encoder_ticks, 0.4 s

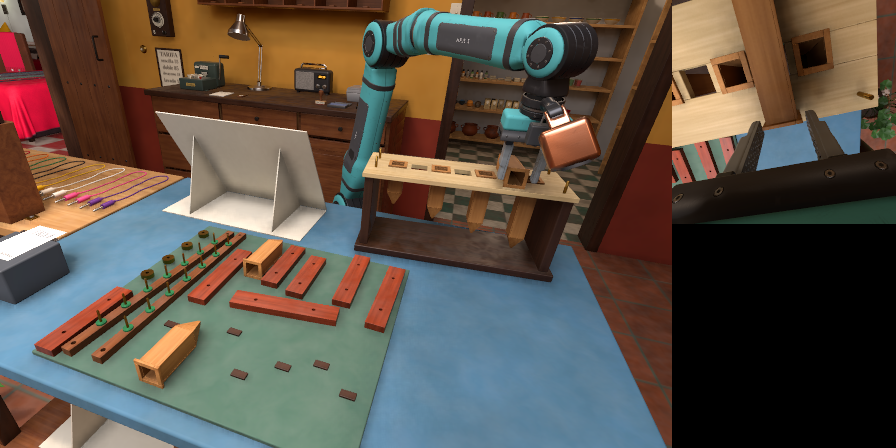R joints -25 8 85 4 92 37, 650 297 1012, -12 3 -99, 20 98 0, 51. Base. Camera 1351 -55 1248, -88 -1 -47, -3 100 4
1761,2140,3015,2098,3099,2465,51,0,0,2048

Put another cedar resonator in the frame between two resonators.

1761,2141,3015,2098,3100,2466,45,0,0,2048
